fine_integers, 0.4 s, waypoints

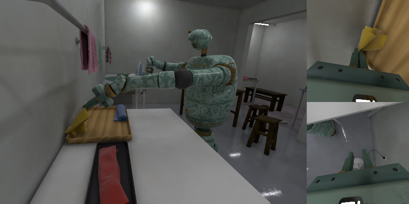R 409 -298 153, 17 6 -98, 98 1 17, 26. L 800 225 141, 83 1 -56, -56 0 -83, 3. Base. Camera 661 1030 386, -23 -94 -26, -97 22 6
40933,-29827,15288,21476,21710,2573,2622,79981,22506,14062,-16333,16227,-8595,275,0,0,0

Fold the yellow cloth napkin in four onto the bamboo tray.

40924,-29821,15300,21473,21710,2575,2622,77724,22584,11533,-16797,16728,-8036,524,-4,-8,1
